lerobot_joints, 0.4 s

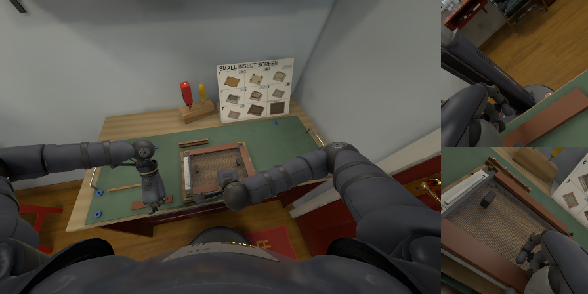R joints 60 23 -109 127 13 -92 102, 342 -9 856, -1 1 -100, 99 17 0, 21, tips 16 21 107, 17 72 108, 6 43 68, -10 42 59, -22 41 53. L joints 72 58 -107 114 102 -79 -117, 287 250 858, 0 0 -100, 98 19 0, 24, tips 16 -19 106, 17 -74 108, 6 -43 74, -10 -40 66, -22 -39 60. Torso joints 755. Base. Head 0 55. Camera 122 0 1456, 57 0 -82, 0 -100 0
{"right_j1.pos": 59.7, "right_j2.pos": 23.1, "right_j3.pos": -108.5, "right_j4.pos": 126.8, "right_j5.pos": 13.2, "right_j6.pos": -91.6, "right_j7.pos": 102.0, "right_grip.pos": 22, "right_thumb_x.pos": 16.5, "right_thumb_y.pos": 21.3, "right_thumb_z.pos": 107.0, "right_index_x.pos": 17.3, "right_index_y.pos": 72.1, "right_index_z.pos": 107.8, "right_middle_x.pos": 6.3, "right_middle_y.pos": 42.8, "right_middle_z.pos": 68.0, "right_ring_x.pos": -10.0, "right_ring_y.pos": 41.9, "right_ring_z.pos": 58.8, "right_little_x.pos": -22.0, "right_little_y.pos": 40.7, "right_little_z.pos": 53.3, "left_j1.pos": 72.0, "left_j2.pos": 57.9, "left_j3.pos": -107.3, "left_j4.pos": 114.2, "left_j5.pos": 102.2, "left_j6.pos": -79.5, "left_j7.pos": -117.4, "left_grip.pos": 25, "left_thumb_x.pos": 16.1, "left_thumb_y.pos": -19.4, "left_thumb_z.pos": 106.4, "left_index_x.pos": 16.6, "left_index_y.pos": -74.5, "left_index_z.pos": 108.0, "left_middle_x.pos": 6.3, "left_middle_y.pos": -43.2, "left_middle_z.pos": 73.8, "left_ring_x.pos": -10.0, "left_ring_y.pos": -40.3, "left_ring_z.pos": 65.8, "left_little_x.pos": -21.5, "left_little_y.pos": -38.6, "left_little_z.pos": 59.7, "t1.pos": 755.2, "forward.pos": 0.0, "left.pos": 0.0, "turn_left.pos": 0.0, "pan.pos": -0.1, "tilt.pos": 55.0}

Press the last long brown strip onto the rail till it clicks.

{"right_j1.pos": 60.6, "right_j2.pos": 22.5, "right_j3.pos": -109.1, "right_j4.pos": 129.5, "right_j5.pos": 13.9, "right_j6.pos": -94.0, "right_j7.pos": 103.0, "right_grip.pos": 22, "right_thumb_x.pos": 16.5, "right_thumb_y.pos": 21.4, "right_thumb_z.pos": 106.0, "right_index_x.pos": 16.8, "right_index_y.pos": 72.4, "right_index_z.pos": 107.4, "right_middle_x.pos": 6.3, "right_middle_y.pos": 43.3, "right_middle_z.pos": 73.3, "right_ring_x.pos": -10.0, "right_ring_y.pos": 41.4, "right_ring_z.pos": 64.0, "right_little_x.pos": -21.6, "right_little_y.pos": 39.7, "right_little_z.pos": 58.0, "left_j1.pos": 72.1, "left_j2.pos": 58.0, "left_j3.pos": -107.3, "left_j4.pos": 114.2, "left_j5.pos": 102.2, "left_j6.pos": -79.5, "left_j7.pos": -117.4, "left_grip.pos": 25, "left_thumb_x.pos": 16.6, "left_thumb_y.pos": -19.1, "left_thumb_z.pos": 106.7, "left_index_x.pos": 16.6, "left_index_y.pos": -74.5, "left_index_z.pos": 108.0, "left_middle_x.pos": 6.4, "left_middle_y.pos": -43.2, "left_middle_z.pos": 73.9, "left_ring_x.pos": -10.0, "left_ring_y.pos": -40.3, "left_ring_z.pos": 65.9, "left_little_x.pos": -21.3, "left_little_y.pos": -38.6, "left_little_z.pos": 59.7, "t1.pos": 754.8, "forward.pos": 0.0, "left.pos": 0.0, "turn_left.pos": 0.0, "pan.pos": -0.1, "tilt.pos": 55.0}
